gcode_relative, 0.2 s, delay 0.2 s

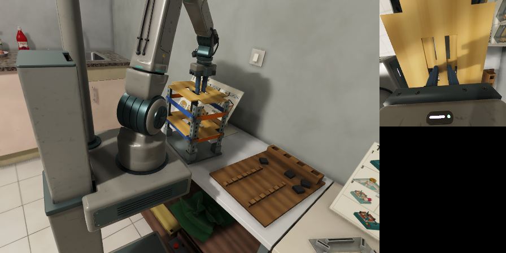R 419 214 307, 1 0 -100, 100 -1 1, 21. Base. Camera -148 -513 604, 52 71 -47, 83 -54 11

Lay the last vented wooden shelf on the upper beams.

G91 G1 X0.0 Y0.1 Z-0.9 A0.0 B0.0 C0.0 S0.0
